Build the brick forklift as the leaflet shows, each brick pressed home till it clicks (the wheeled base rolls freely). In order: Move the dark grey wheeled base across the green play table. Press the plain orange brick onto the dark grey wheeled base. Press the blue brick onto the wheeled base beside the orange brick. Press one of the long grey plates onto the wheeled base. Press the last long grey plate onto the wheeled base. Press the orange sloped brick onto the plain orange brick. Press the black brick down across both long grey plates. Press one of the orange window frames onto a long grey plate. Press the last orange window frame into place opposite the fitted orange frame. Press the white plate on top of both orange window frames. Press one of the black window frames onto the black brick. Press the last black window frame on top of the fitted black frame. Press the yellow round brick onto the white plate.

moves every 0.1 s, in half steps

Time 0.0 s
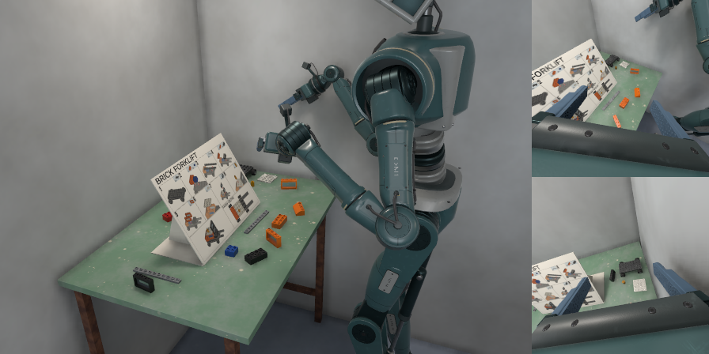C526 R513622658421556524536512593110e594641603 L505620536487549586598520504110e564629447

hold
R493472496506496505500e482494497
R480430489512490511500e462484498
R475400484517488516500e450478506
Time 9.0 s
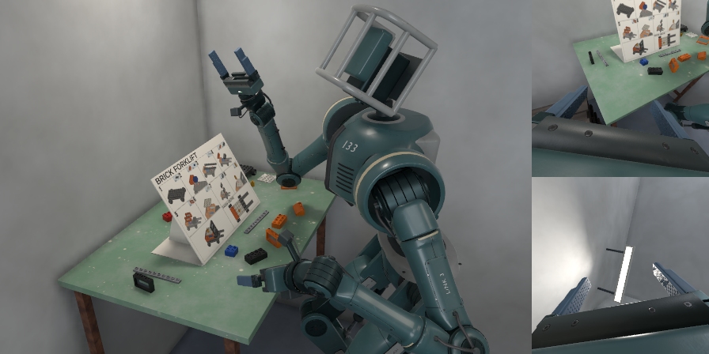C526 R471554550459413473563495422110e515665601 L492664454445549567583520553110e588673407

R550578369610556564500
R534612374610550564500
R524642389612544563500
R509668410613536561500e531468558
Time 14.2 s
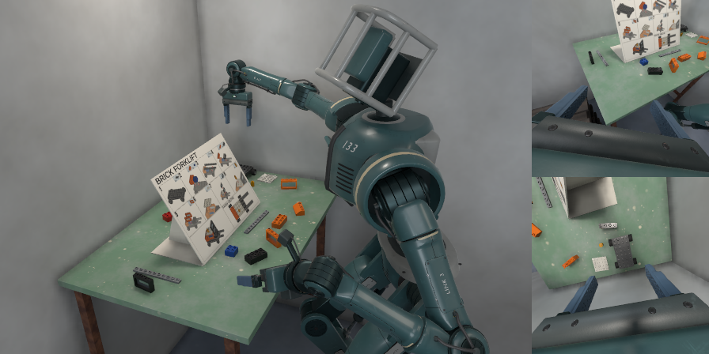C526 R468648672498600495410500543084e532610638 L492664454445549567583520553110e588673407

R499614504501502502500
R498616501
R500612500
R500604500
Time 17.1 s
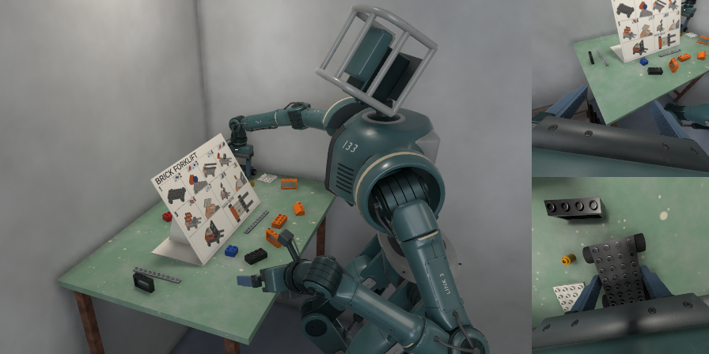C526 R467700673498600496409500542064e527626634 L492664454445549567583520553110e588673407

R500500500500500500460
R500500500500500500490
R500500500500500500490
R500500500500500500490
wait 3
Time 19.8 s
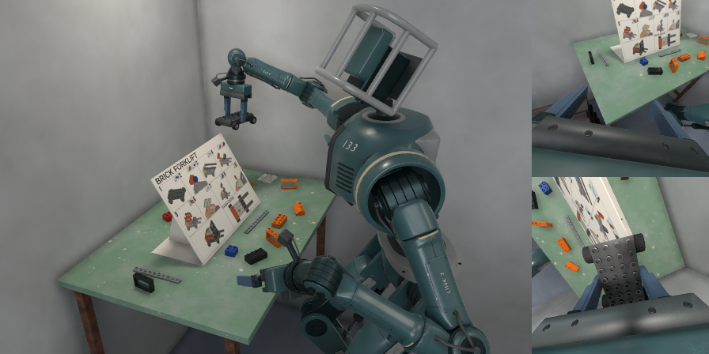C526 R468629634493599492422499563063e539608640 L492664454445549567583520553110e588672407

R499500382496516501500
R499502380496516501500
R497504380496516501500
R497504380498514501500e465490485
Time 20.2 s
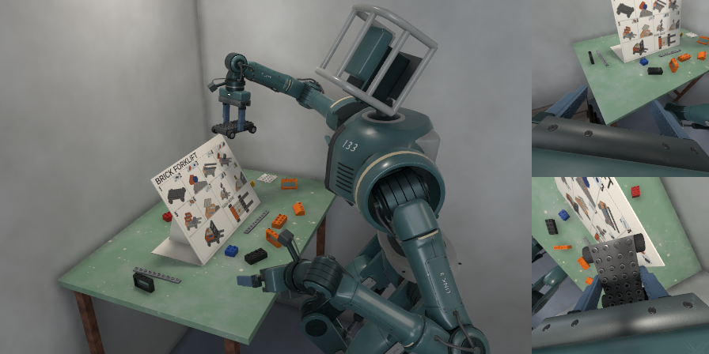C526 R468629610491599492430499572063e535608639 L492664454445549567583520553110e588672407

R499506380498514501500
R499506382498514501500
R500508384498514499500
R498508384498514499500
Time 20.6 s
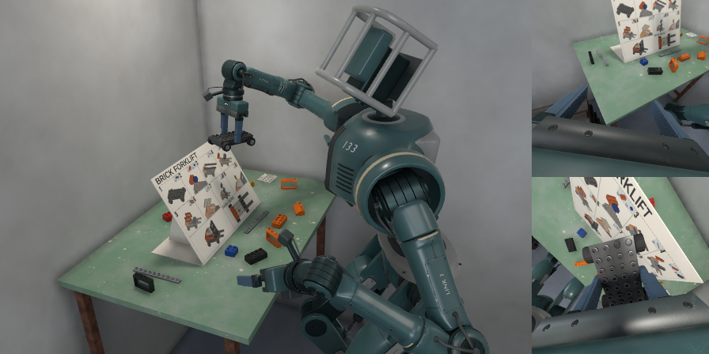C526 R467630585490599493438500578063e524606634 L492664455445549567583520553110e588673407

R497506382500514500500
R497506382500514500500
R498508384500512500500
R500508384498512499500e434482436
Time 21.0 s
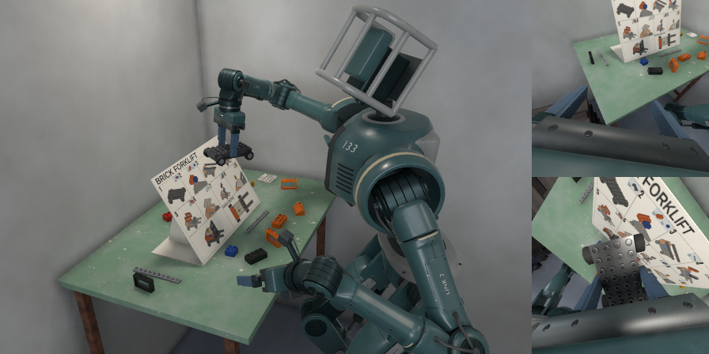C526 R466632561490599494446499584063e509604623 L492664454445549567582520553110e588673407

R500508384499514498500
R498506384500514500500
R496506385500512500500
R496504385499510498500
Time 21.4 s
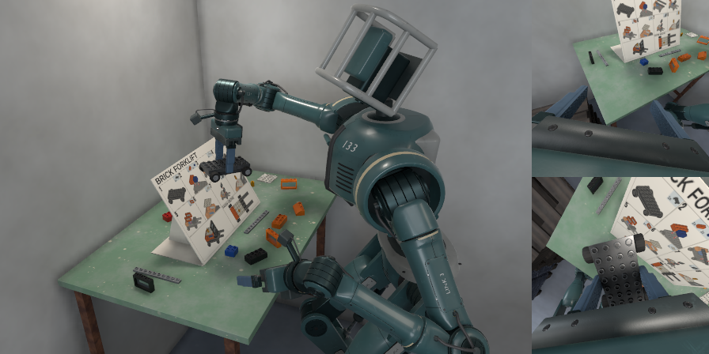C526 R466633536490599496454499589063e495600606 L492664454445549567582520553110e588672407

R496504385499510498500
R496504385501508496500
R494504385501506496500
R492508386501504496500
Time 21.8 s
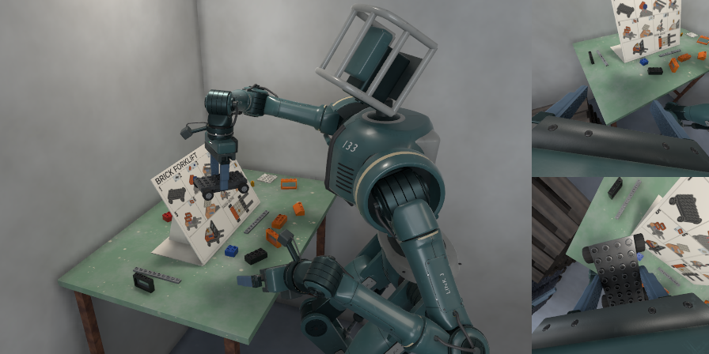C526 R464634512493600497460500591063e486598584 L492664454445549567582520553110e588672407

R491518390501504496500
R494546406501504496500
R494574429501502498500
R495598460
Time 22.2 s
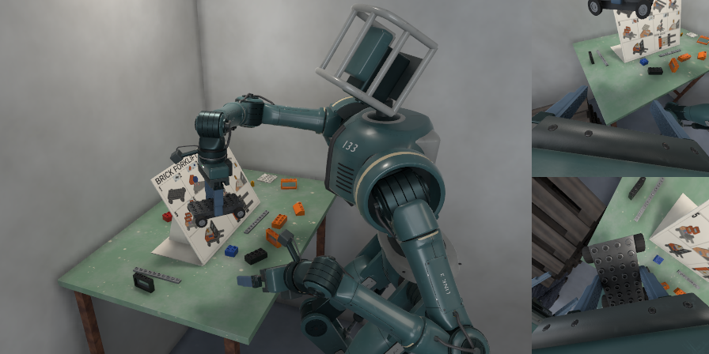C526 R463641494496600499462500592063e483601564 L492664454445549567582520553110e588672407

R496610487
R500616500
R501616502
R500616500500502500500
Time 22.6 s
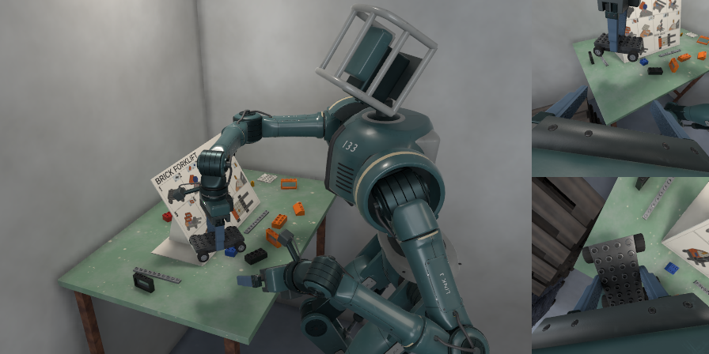C526 R462667491496600499462500592063e483613564 L492664454445549567583520553110e588672407

R498614501
R500606500
R500594500
R500576500
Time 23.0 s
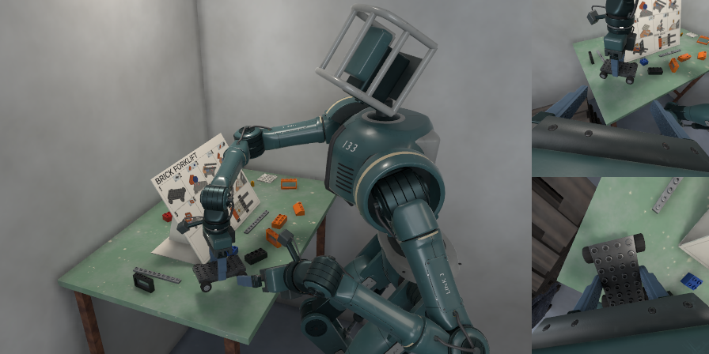C526 R462689491496600499462499593063e484624563 L492664454445549567583520553110e588672407

R500560500
R500540500
R500526500
R500516500
